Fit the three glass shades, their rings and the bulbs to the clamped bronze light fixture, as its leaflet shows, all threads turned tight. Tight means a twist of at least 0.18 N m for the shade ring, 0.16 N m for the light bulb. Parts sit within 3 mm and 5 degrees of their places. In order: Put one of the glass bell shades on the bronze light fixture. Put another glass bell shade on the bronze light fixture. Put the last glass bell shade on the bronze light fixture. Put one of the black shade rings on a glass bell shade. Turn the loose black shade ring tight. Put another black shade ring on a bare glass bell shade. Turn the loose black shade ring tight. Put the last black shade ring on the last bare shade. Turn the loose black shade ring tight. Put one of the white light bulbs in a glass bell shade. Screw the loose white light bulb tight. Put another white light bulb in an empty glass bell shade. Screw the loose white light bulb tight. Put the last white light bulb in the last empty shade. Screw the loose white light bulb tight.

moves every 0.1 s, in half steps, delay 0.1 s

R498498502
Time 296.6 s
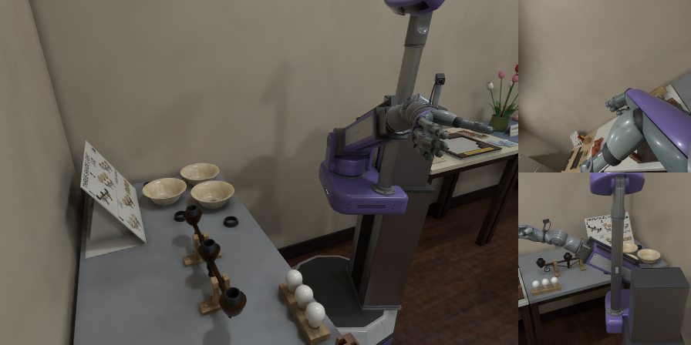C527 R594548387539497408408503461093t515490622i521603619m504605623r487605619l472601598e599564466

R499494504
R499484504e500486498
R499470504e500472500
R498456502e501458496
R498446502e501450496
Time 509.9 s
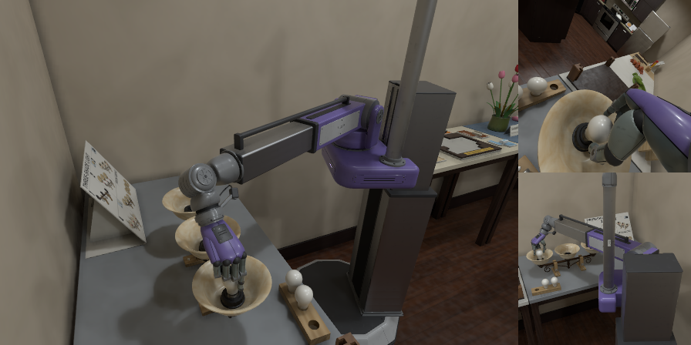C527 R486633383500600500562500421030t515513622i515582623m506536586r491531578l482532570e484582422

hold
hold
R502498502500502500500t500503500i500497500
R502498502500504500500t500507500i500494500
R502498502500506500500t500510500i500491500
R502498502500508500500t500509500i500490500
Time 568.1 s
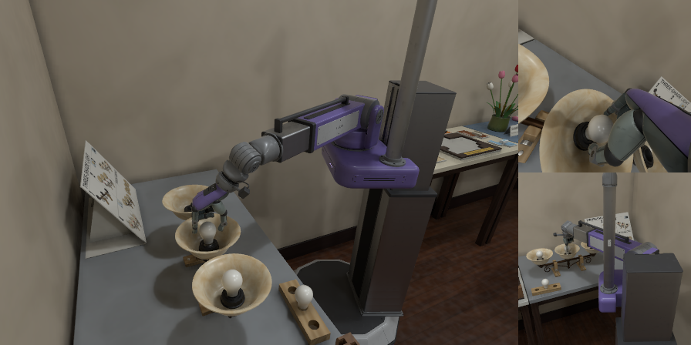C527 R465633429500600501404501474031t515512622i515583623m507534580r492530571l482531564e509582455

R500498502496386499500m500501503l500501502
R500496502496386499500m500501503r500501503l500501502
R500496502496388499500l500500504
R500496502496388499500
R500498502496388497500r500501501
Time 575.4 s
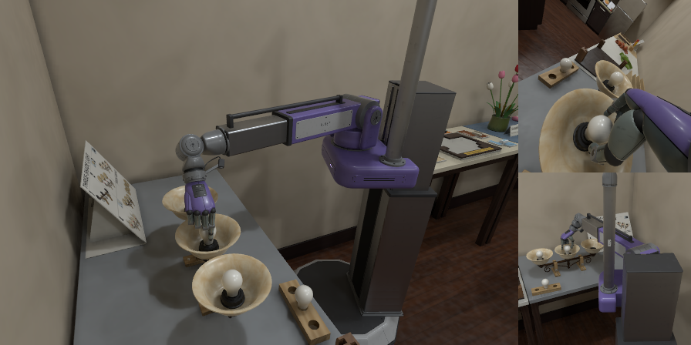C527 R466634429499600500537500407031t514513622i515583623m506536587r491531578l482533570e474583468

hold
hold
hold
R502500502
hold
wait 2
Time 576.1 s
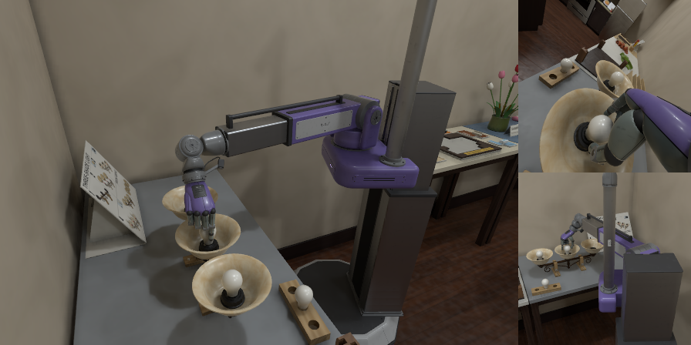C527 R466634429500600500537500407031t514513622i515583623m506536587r491531578l482533570e473583467

R502498502500502500500t500503500i500496500
R502498502500504500500t500506500i500492500
R502498502500506500500t500509500i500489500
R502496502500508500500t500509500i500495500
R502496502500514500500t501499500i501497500
R500498502500528500500t502507498i502488499m500499497r500500497l501499498
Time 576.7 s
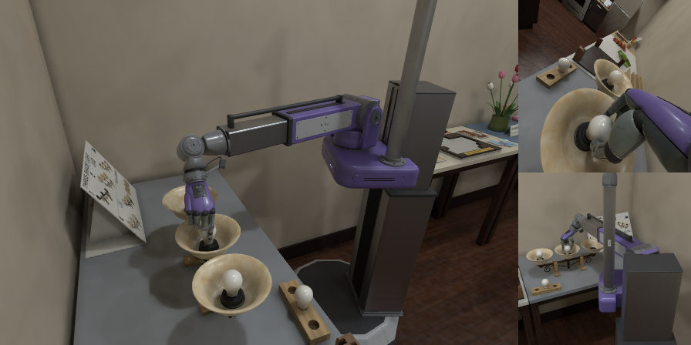C527 R466634429500600500532500405023t514518623i515577623m506536587r491531578l482533570e474583468

R502498502500554500500t502515496i502480497m500498496r500499496l501499496
R502498502500578500500t502519495i502478496m500498496r500499496l502499496
R502498502500596502500t502521495i502476496m500498496r500499496l502500496
R501498504500608502500m500498496r500499496l502500496
R501496504500610502500m500499496r500499496l501499496
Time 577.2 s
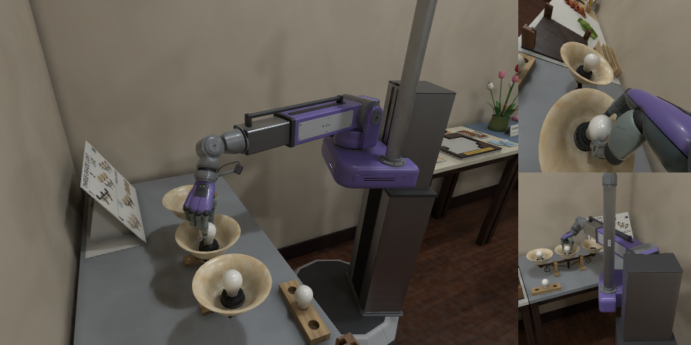C527 R465634429501600500474501403021t514518622i515575623m506534582r492530574l483532565e487583471

R501498504500612502500m500499496r500499496l501499496
R502498502502612502500m501499496r500499496l500499496
R502498502502612502500m501499496r500499496
R502498502502612502500m500499496r500499496l500500498
R501498504502612502500m500499496r500500496l500501498
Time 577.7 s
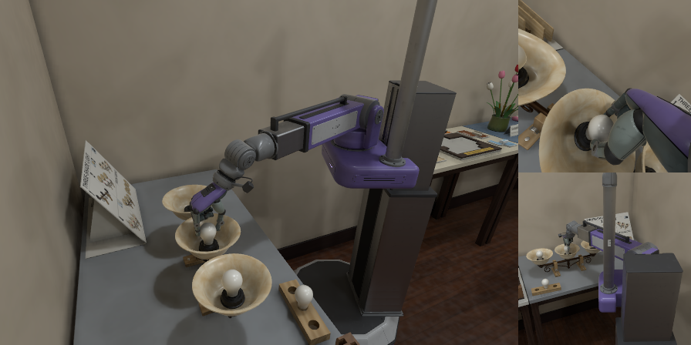C527 R465635429501600499406501466020t515519622i515575623m507532576r492528569l483530559e506583462

R501498504502612502500
R501498504502614500500m500500497r500500497
R502498502502614500500
R502498502504612499500m500501498r500500497
R502498502502602498500
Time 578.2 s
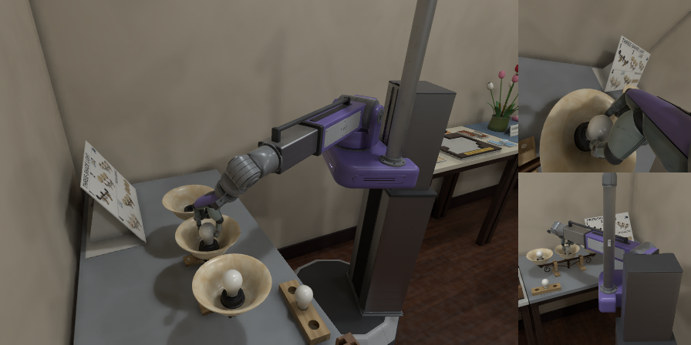C527 R465635429500600499418500558020t515518622i515574623m507532571r492528565l483531557e507584439

R502496502502588498500
R502496502502556498500
R502496502
hold
hold
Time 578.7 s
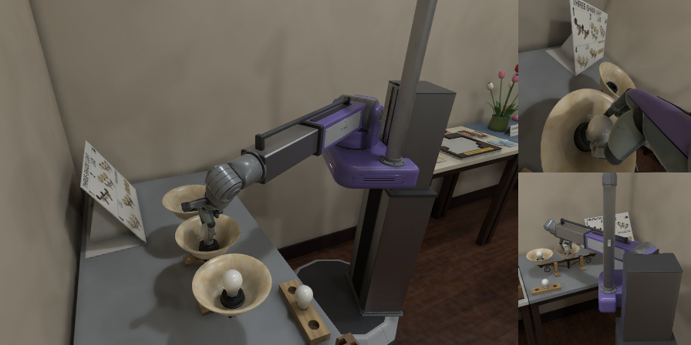C527 R465635429500600500457500590020t515518622i515574623m507532570r492528564l483531556e497584426

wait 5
R502496502500498500500t501511498i501489499r500500499
R502496502500494500500t499500500i500501500r500500499l501500500
R502496502500486500500t500499500r499500500l500500499
R502496502500474500500r499500500l499500500
R502496502498448500500t500500499i500501500r500500499l500500501
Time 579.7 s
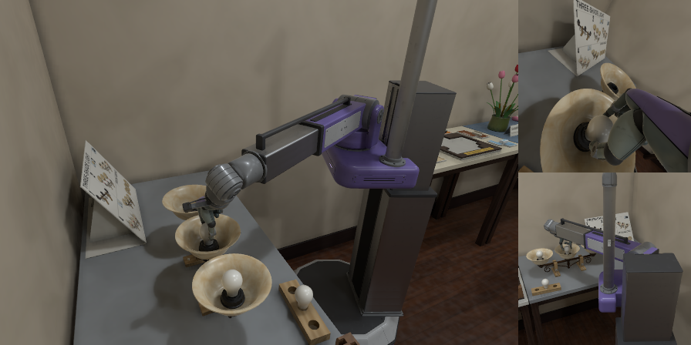C527 R465635429500600500453500588023t515516622i515576623m507532570r492528565l483531556e497584426

R502496502498422500500t500499500r501500500l500500501
R502498502500402502500t499496500i500505500m500500501r501500501l501500501
R502498502500392502500t499494500i500507500m500501508r500501505l500500507
R502498502498388502500t500497500i500505500m500502509r499501505l500500505
R502498502498386500500t501500500m499502509l500500506
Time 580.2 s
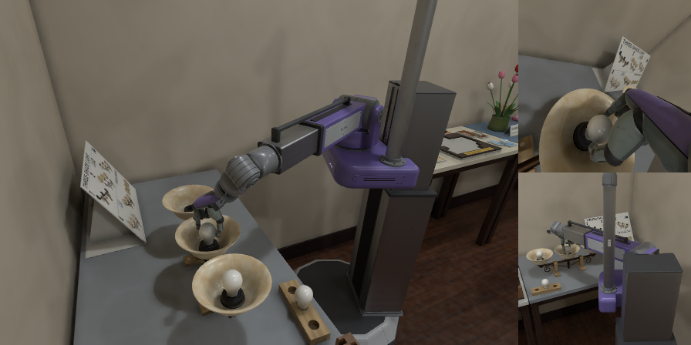C527 R465634429501600501408500540029t515512622i515581623m507532572r492528566l483531558e508583441

R502498500498388502500t500502500i500499500m499503509r499502507l500499506
R500498502498386502500t500502500i500499500m499502507l500500506
R500498502496388499500r500502506
R499496504496388499500m500501503
R500496502496388499500l500501502
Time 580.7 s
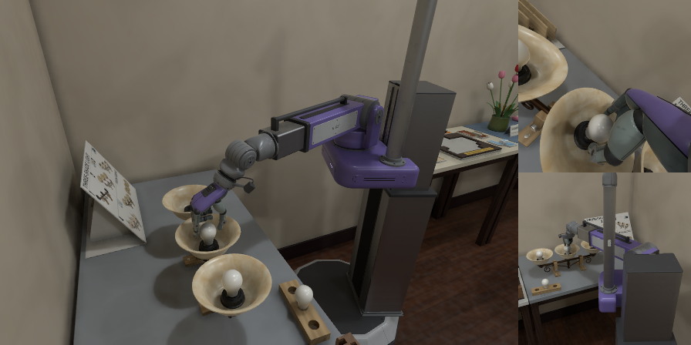C527 R466635429501600502415501447031t515513622i515582623m506535585r491531576l482531567e505583464

R500496502496388499500l500501503
R500498500496386497500l500501503
R500498502496388497500
R500498502498398498500
R500496502498412498500
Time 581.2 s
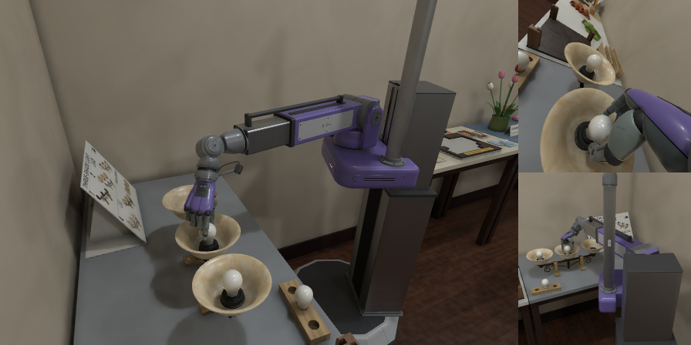C527 R466635429499600501496501400030t515513622i515582623m506536587r492532578l482532570e484583471

R502496502498444498500
hold
R502498502
hold
hold
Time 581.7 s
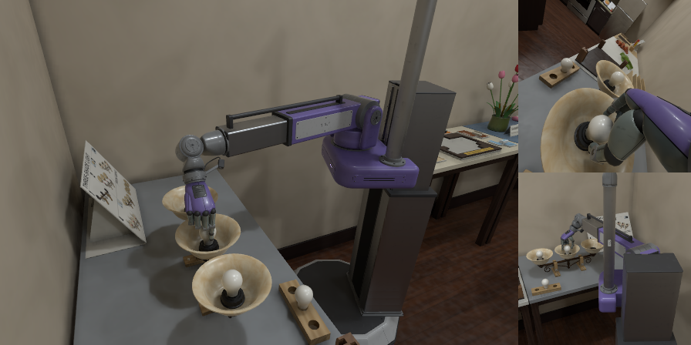C527 R466634429500600500537500407030t515513622i515582623m506536587r492532578l482532570e473583468

hold
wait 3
R502498502500502500500t500503500i500497500
R502498502500504500500t500506500i500494500
R502498502500506500500t500510500i500491500
R502498502500508500500t500509500i500490500
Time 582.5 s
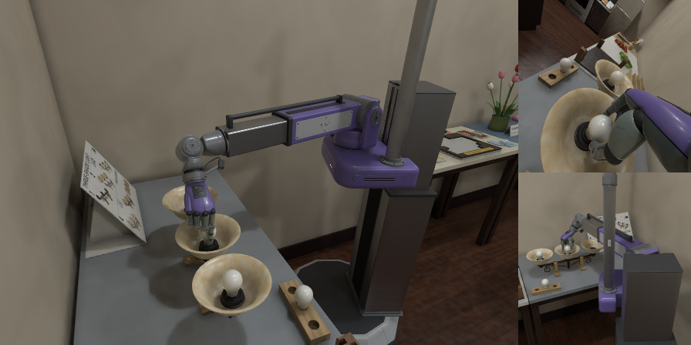C527 R466634429500600500535500406025t515517622i515578623m506536587r492532578l482532570e473584468

R500498500500514500500t500499499i500498500
R500498500500526500500t501507498i501490499m500499497r500499497l501500498
R500500502500552502500t502516495i502482497m500498496r500499496l501499496
R502498502500578502500t502520495i502480497m500498496r500499496l502499496
R501496504500586502500t503522494i502478496m500498496r500499496l502499496
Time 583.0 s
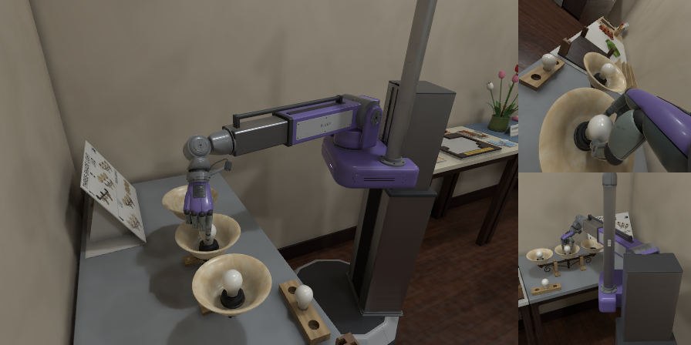C527 R465635429500600501509501400021t515518622i516575623m506535584r492531576l483531567e478584470

R502496502498582502500m500498496r500499496l501500496
R502496502500572502500t503521495m500499496r500499496l501499496
R502496502500564502500m500499496r500499496l501499496
R502496502500562502500m501499496r500499496l501500496
R502496502500560502500m501499496r500499496
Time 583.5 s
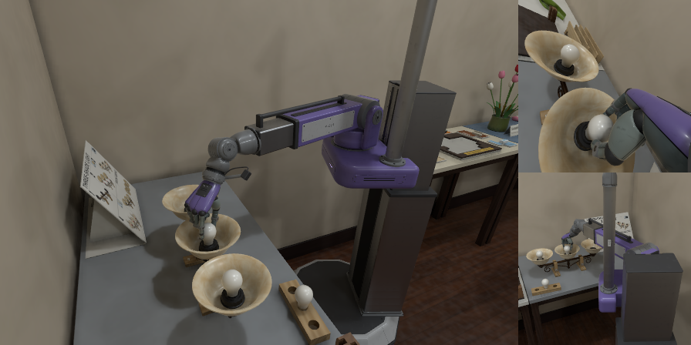C527 R465635429500600500447500415020t513519622i517575623m506533578r492529570l484530561e495584471

R502496502500560500500t506521495m500499496r500499496
R500496502500560500500t507521495m500499496r500499496l500500498
R499496504500560502500t509521495i500478496m500500497r500500496
R502496502502558502500
R502496502502548500500t511522495i500479496m500501498r500500497l500501500
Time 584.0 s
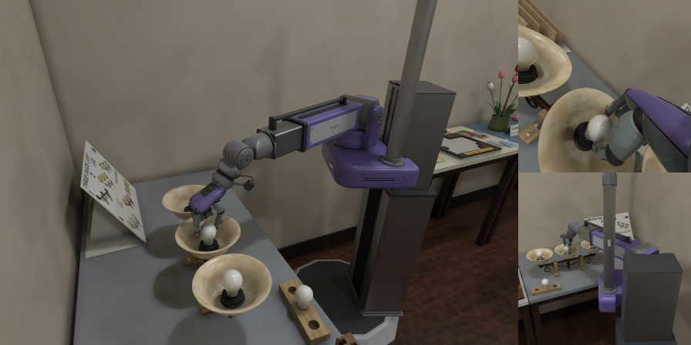C527 R465635429500600500412500452019t510519621i516575623m507532572r492528566l484530557e505584464

R502496500500534500500
R504496499500524500500t513521495m500501498r500501498
R505496497500520500500
R505496495500520500500t515521495
R502498500500496500500
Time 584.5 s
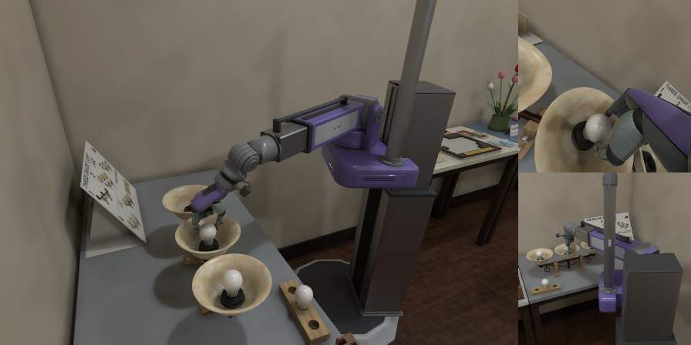C527 R465635430500600500403500476018t508520621i515573623m507533570r492529564l483531556e508584459

hold
Rt517521494i502481496
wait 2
R505496497t511515497i501487498
Rt503504500i500496500
R505494497t500499500i500501500r500499500
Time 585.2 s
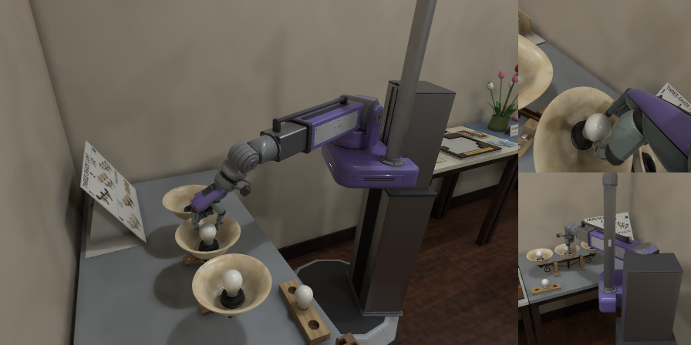C527 R465635430500600501404500472019t511519622i515573623m507533570r492529564l483531556e508584459

Rr500499500
R502494500t501499500r500500499
Ri500499500r500501500
Rt501497500i500502500
Rt502494500i500506500m500501506r500500503l500500502
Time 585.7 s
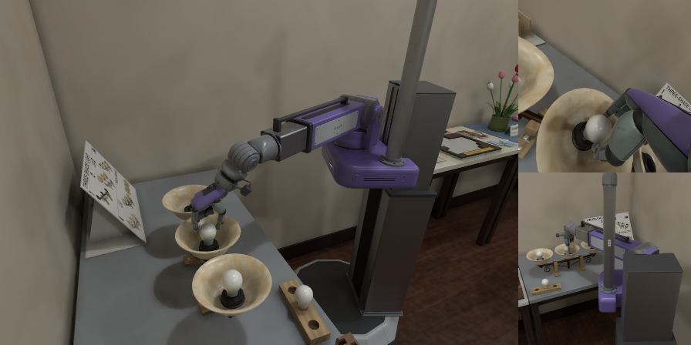C527 R465634430500600500404500472023t510516622i515576623m507533570r493529565l483531557e508583459

Rt503495500i500508500m500502509r499501505l500499506
Rt503498500i500504500m499502509r499501506l499500510
Rm499502508l499500505
R499498504t502501500m499502507r500501503l500502508
Rm500501503r500501503
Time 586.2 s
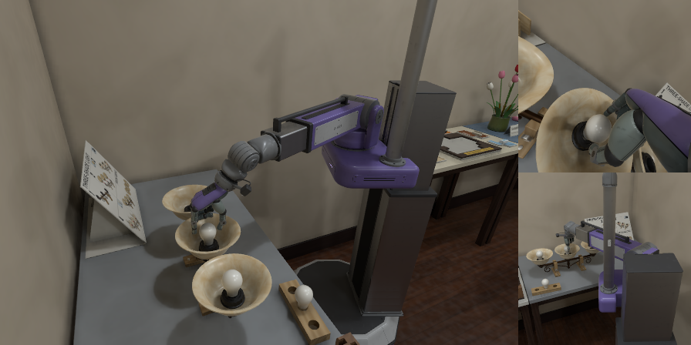C527 R465634430500600500404500472031t514512622i515582623m506535581r492530572l482531564e508583459

Rm500501503l500501506
Rm500501502r499501503l500501502
Rl500501502
Rm500500502r500500502
R502486502t500497500i500503500
R502466502t500494500i500506499l501500501
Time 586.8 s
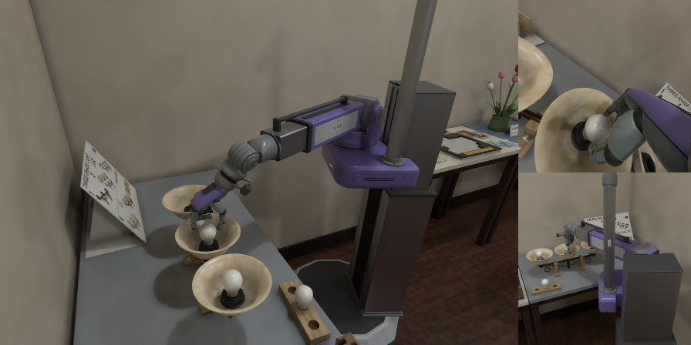C527 R465634430500600500404500472031t515513622i515582623m506536586r491532578l481533570e508583459

R501448496495496505500m500500501
R502440488489490512500i500503500
R505444476485482515500
R509452465484474519500
R515466456484470519500
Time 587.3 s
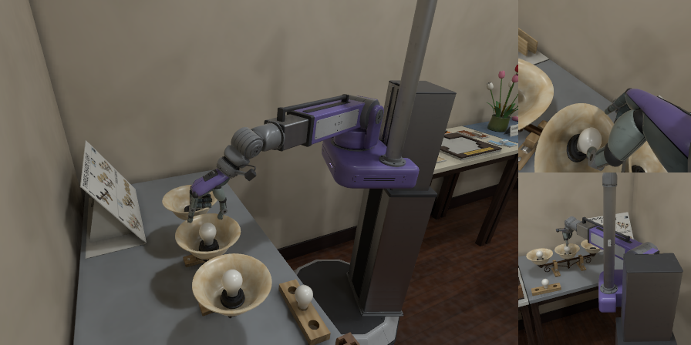C527 R465622426492599493407490464040t515507622i515588622m506536587r492532578l482532571e510576461

R519478455486468520500
R525488456486466520500
R531496457488464520500
R538502461490464520500
R544506466492464521500
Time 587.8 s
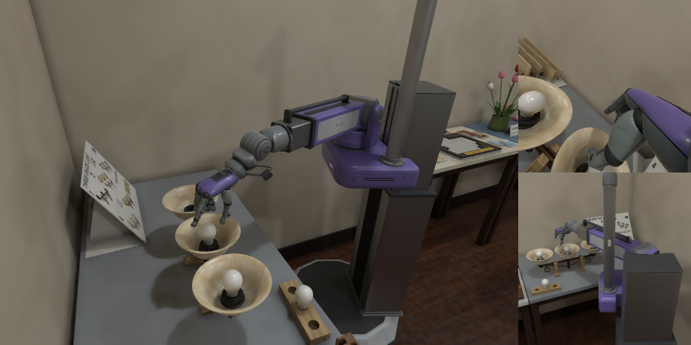C527 R470618414480596479424471442040t515507622i515588622m506536587r492532578l482532571e516578463

R549510469492462521500
R552514474494462519500
R555516478496462518500
R561518482501462515500
R566520485506460511500
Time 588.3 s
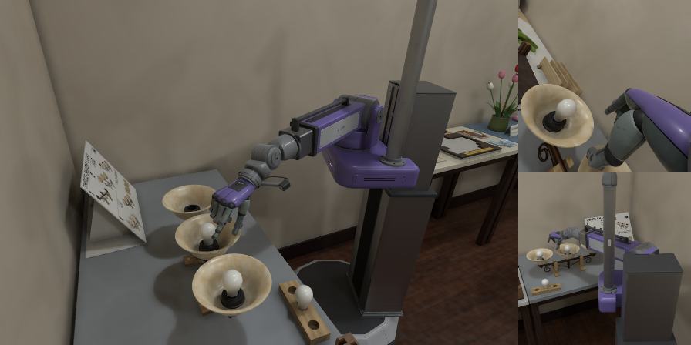C527 R482621406472590467452457423040t515507622i515588622m506536587r492532578l482532571e522585465

R567522489508460510500
R571524494508460510500
R572524498509460508500
R575526501509458506500
R577528503509458504500
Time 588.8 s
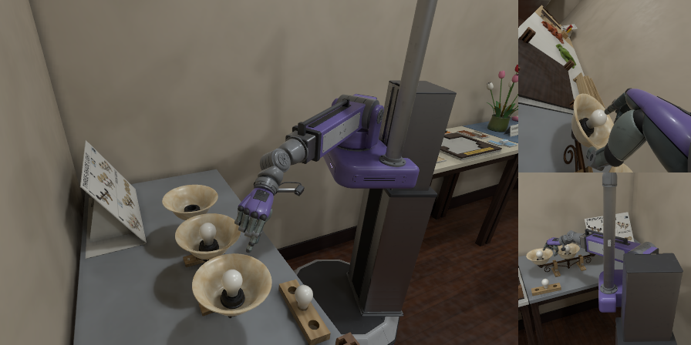C527 R499626404475590465484461409040t515507622i515588622m506536587r492532578l482532571e528589467

R578530507510458502500
R578532509510458502500
R575534511508458502500
R575536511504456501500
R573542513500458502500
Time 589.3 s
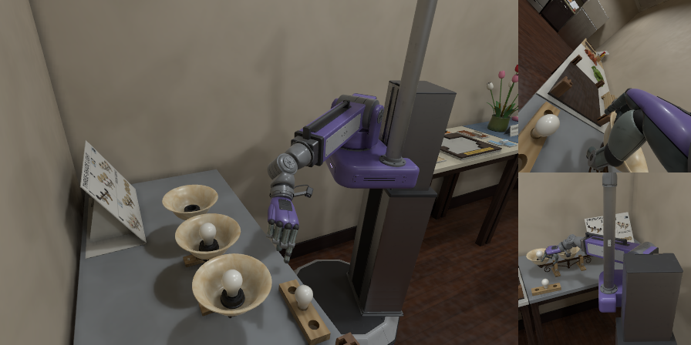C527 R518634405484592465518467407040t515507622i515588622m506536587r492532578l482532571e533592468

R571552512496460501500
R560554508496468501500
R539546500498480500500
R517536495498490498500
R505530493498494498500
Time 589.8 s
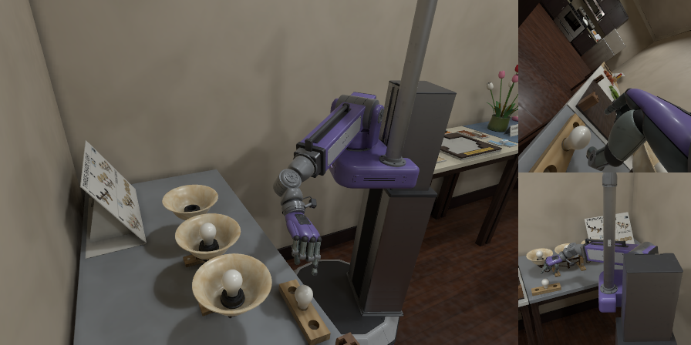C527 R532646406492591459542466416040t515507622i515588622m506536587r492532578l482532571e536602468

R501522494
R501512496
hold
hold
hold
R499524494t500503500i500497500
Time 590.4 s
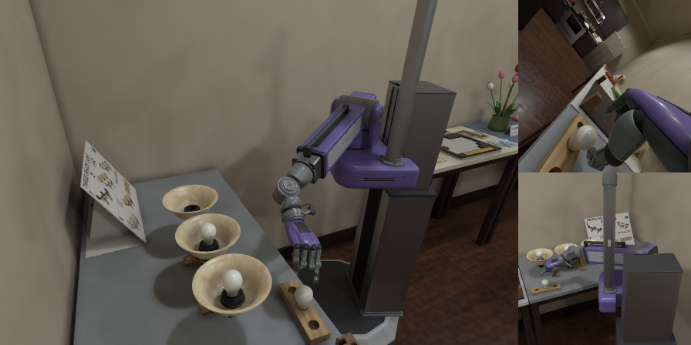C527 R533650405494591459543465417040t515507622i515588622m506536587r492532578l482532571e535607467

R498548487502498500500t500507500i500493501
R497556483t500510500i500491500
R497544485t500509500i500489500
R498532489i500489500
R497520493t500504500i500494500
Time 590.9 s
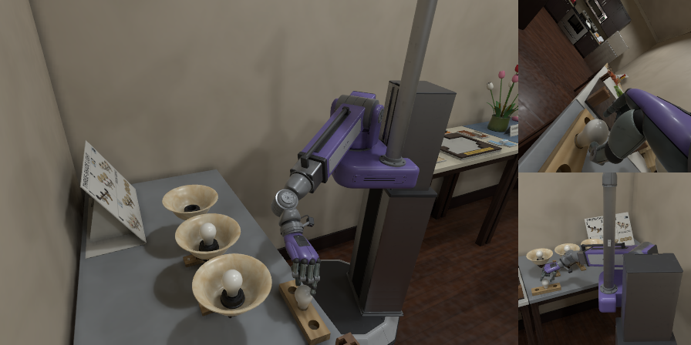C527 R532660401494591459544466417026t515516622i515579623m506536587r492532578l482532571e534614463

R499508496t500499500i500501500
Rt501501499i501493499m500500499r500499498l501500499
R500500502t501509498i501485498m500498496r500499496l501499496
Rt501516496i502479496l502499496
Rt501517496i502482497m500498496r500499496l502499496
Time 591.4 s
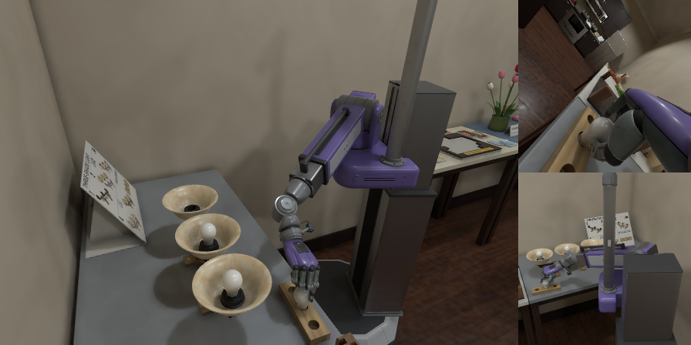C527 R532663400494591459544466417023t515517622i516573623m506536586r492531577l482532569e533617461

Rt501521495i502479496m500498496r500499496l502499496
Rm500498496r500499496l501499496
Rm500499496r500499496l501499496
Rm500499496r500499496l501499496
Rm500499496r500499496
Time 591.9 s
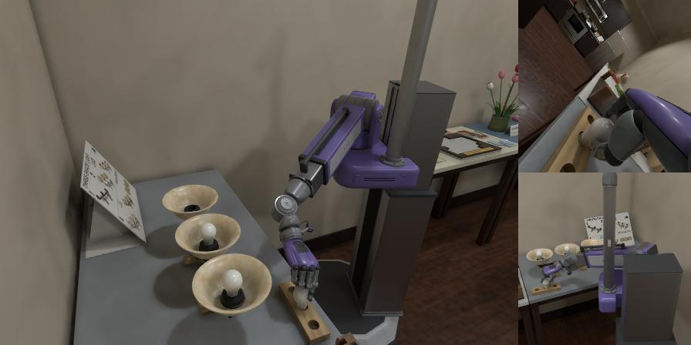C527 R532663400494591459544466417020t515518622i514572623m507533578r492529570l484530561e533617462

Rm500499496r500499496l500500498
R500488502m500499496r500499496
R500470502
R497450504m500500497r500500497l500501499
R493436507500502502500t501514497i503486498m500500497r499500497
R478426516500504500500t501509499i502491499l501501499
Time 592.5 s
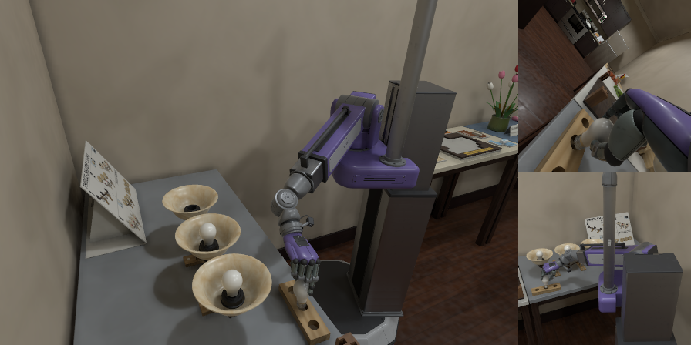C527 R531656400494591460544466417019t515517622i514572623m507532573r492528566l483530558e533613462

R462416529500508500500t500509499m500501498r500500497
R447410540498510500500i500490499
R440414547498512500500t501513497i501487498r500501498
R434420552500514500500t501515497i501485498
R430426553500516500500t501517496i502483497
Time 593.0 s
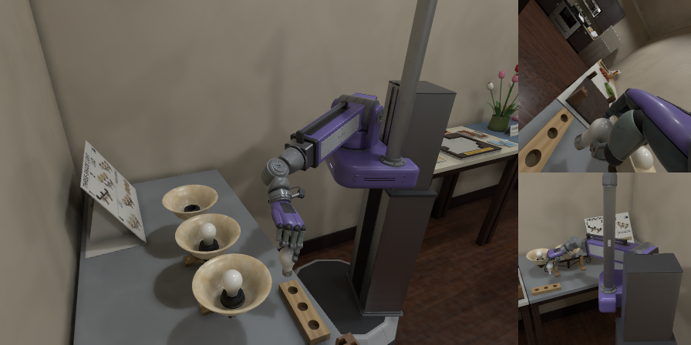C527 R520635409491591460537466414020t515517622i515572623m507532570r492529564l483531557e528596470

R427432557500516502500t502519495i503481496l500500501
R425438560500516502500t502522495i503479496
R422442564500516500500
R422448566500518500500
R419454569500518500500t502521495
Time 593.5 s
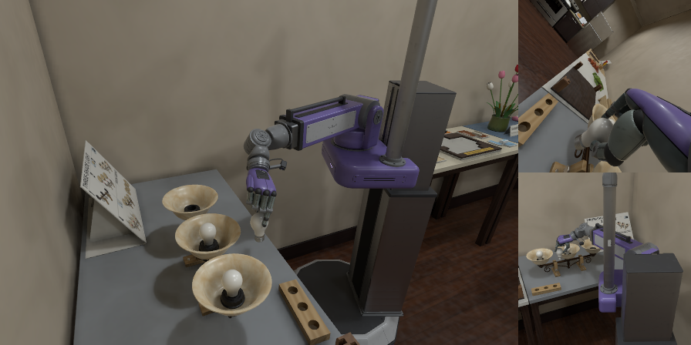C527 R501619424485591461525466409020t515517622i516571623m507532570r492529564l483531557e519583482

R419460569502520500500
R416464573502520502500
R416472573500520502500
R416480575500520502500
R415488577500522500500
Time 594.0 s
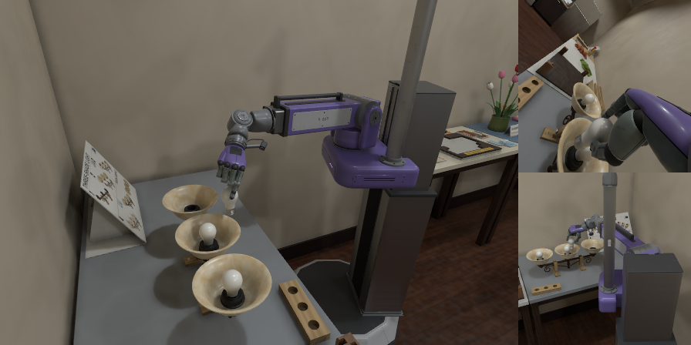C527 R480611441479591464510466407020t515517622i516571623m507532570r492529564l483531557e508575496

R415494579500522500500
R417504577500520500500
R417514577502520500500
R421524578502520500500
R426536575500518502500
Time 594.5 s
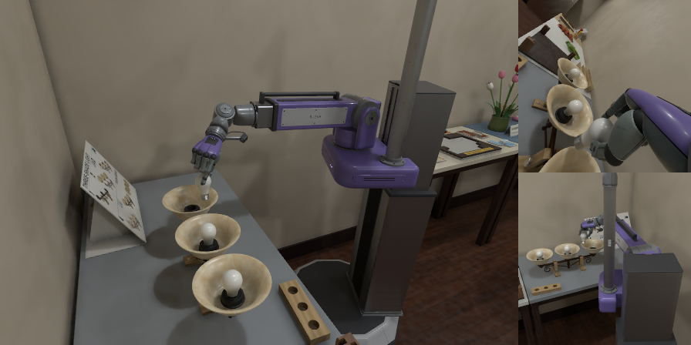C527 R459611461474591469493466406020t515517622i516571623m507532570r492529564l483531557e495575510

R433550570500516502500
R448554555502514500500
R471544533502510500500
R487532516
R496526507
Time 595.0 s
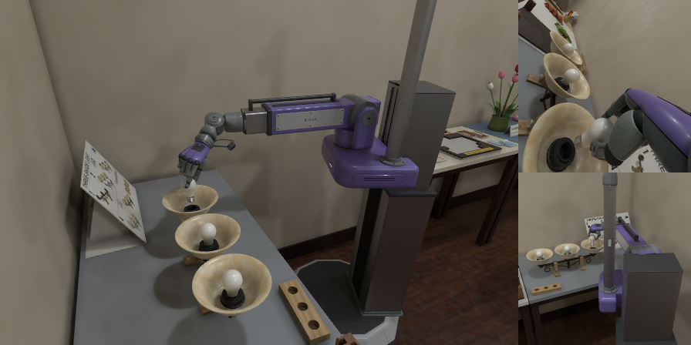C527 R446623474470591472483466408020t515517622i516571623m507532570r492529564l483531557e486584520

R499518504t503514497i501486497l501500500
R502510502t502509499i500492499
hold
hold
hold
hold
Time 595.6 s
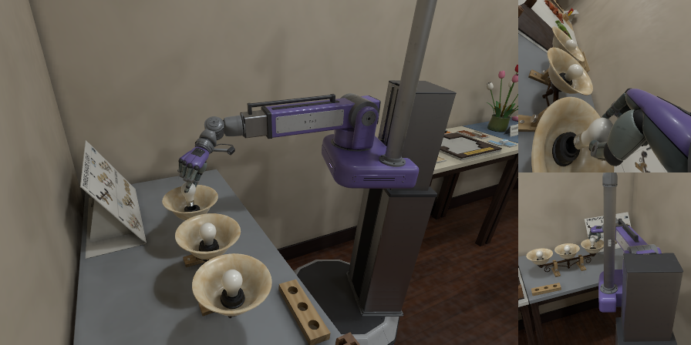C527 R445626474470591472482466408020t516517622i515573623m507533570r492529564l483531556e486588521

hold
R504500501502500502500
R508504502503502505500
R510508500505502507500t499509499
R510508502505502507500
R506508501
R502508502
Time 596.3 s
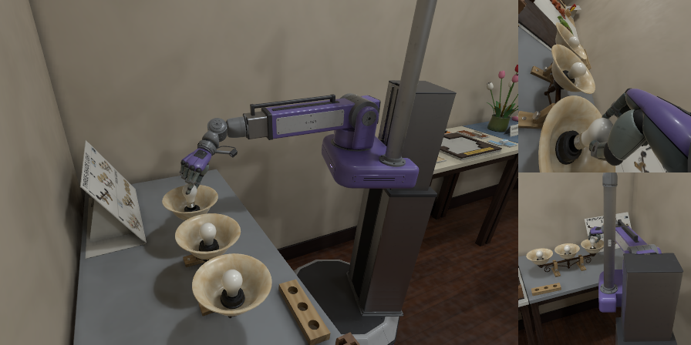C527 R446628474466591475483468407020t515517622i515572623m507533570r492529564l483531556e489589520

R500510502
R502510502
R502508502
R502506502
R502506502
